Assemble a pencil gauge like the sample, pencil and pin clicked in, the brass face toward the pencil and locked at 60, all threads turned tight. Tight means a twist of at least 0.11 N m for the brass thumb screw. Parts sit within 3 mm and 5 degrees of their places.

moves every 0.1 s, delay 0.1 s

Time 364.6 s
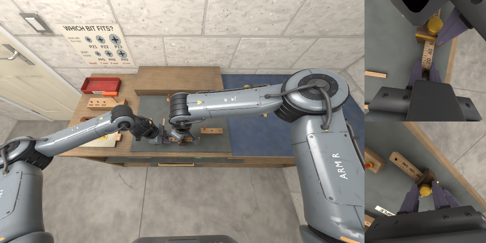C565 R496651299500600499470499405032e563551289 L479661298547588501501501400019e382589263 E499565

R500500500500442500500e491483497
R499500500500442500500
R500499500500442500500
R500500500500442500500
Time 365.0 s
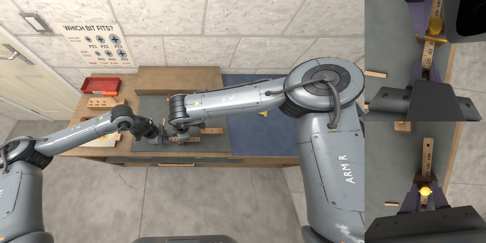C565 R496651299501600499546499411032e559545288 L479662298547588501501501400019e382589263 E499565

R500500500500442500500e490483495
R500500500500442500500
R501500500500442500500
R501500500500442500500e489482493
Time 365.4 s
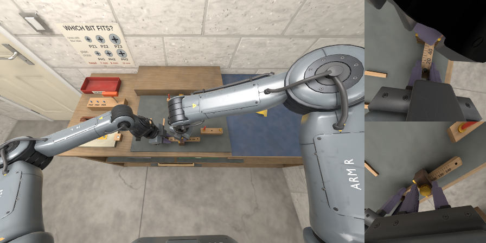C565 R496651299501600500598499480032e555538286 L479662298547588501501501400019e382589263 E499565

R500500500500442501500
R499500500499442501500
R500500500499442500500
R500499500500442500500e494492496
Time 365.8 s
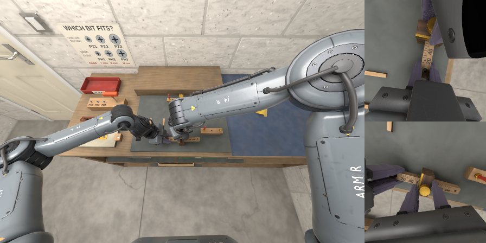C565 R496651299501600500577499563032e550531282 L479662298547588501501501400019e382589263 E499565

R500500500500442501500
R500500500500442501500e499496498
R500500500500442500500e502501501
R500500499500442500500e500500500
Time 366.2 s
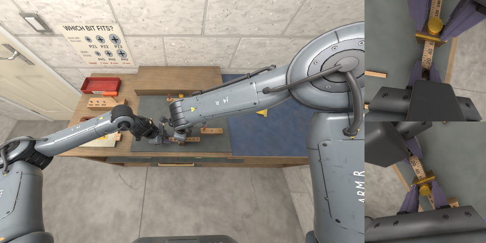C565 R496651299500600500488500599032e549530282 L479662298547588501501501400019e382589263 E499565

R500500500500442500500e500499499
R500500500500442500500e501500500
R500500500499442500500e499499500
R500500500499443500486
